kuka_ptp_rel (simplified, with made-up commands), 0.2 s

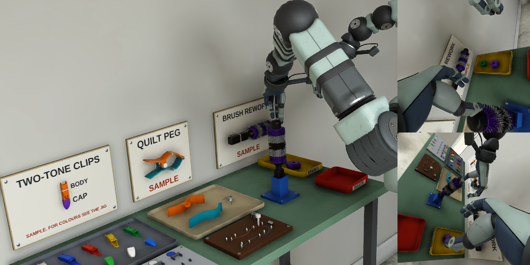R joints 166 36 15 109 9 -42 -67, 464 -205 276, 1 0 -100, 51 86 1, 58, tips 12 4 105, 20 74 106, 5 74 106, -9 34 56. L joints 142 3 43 93 21 -17 -24, 534 -42 230, 0 0 -100, -80 60 0, 47, tips 16 -7 105, 20 -67 105, 5 -67 105, -8 -34 55. Torso joints 657. Base. Camera -406 1071 641, 72 -62 -29, -67 -74 -8

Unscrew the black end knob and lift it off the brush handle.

R: PTP_REL {A1 0.33, A2 0.02, A3 -0.01, A4 0.31, A5 0.08, A6 0.10, A7 0.08}
R: GRIP(58.3)
L: PTP_REL {A1 -0.78, A2 3.05, A3 -1.57, A4 -0.38, A5 -4.63, A6 -3.03, A7 -7.56}
L: GRIP(40.5)
L: SET_thumb({thumb_x 0.0, thumb_y -1.5, thumb_z 0.1})
